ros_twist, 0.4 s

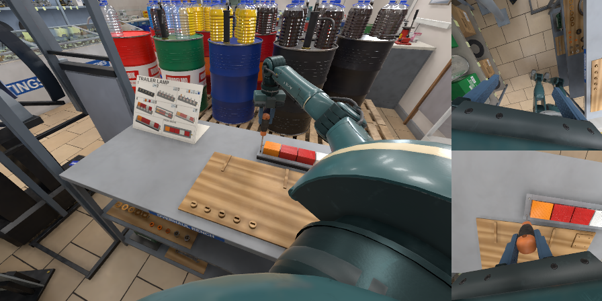R 477 -590 206, 0 0 -100, -64 -77 1, 31. L 400 361 462, 0 -1 -100, 0 -100 1, 110. Base. Head -40 40. Camera 94 -54 583, 58 -49 -65, -64 -77 0

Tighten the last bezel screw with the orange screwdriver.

right_twist: {linear: {x: -0.001, y: -0.001, z: 0.000}, angular: {x: -0.03, y: 0.01, z: -2.05}}
right_gripper: {position: 0.021}
left_twist: {linear: {x: 0.000, y: 0.000, z: 0.000}, angular: {x: 0.00, y: 0.00, z: 0.00}}
left_gripper: {position: 0.110}
cmd_vel: {linear: {x: 0.000, y: 0.000}, angular: {z: 0.000}}
head: {pan: 0.00, tilt: 0.00}
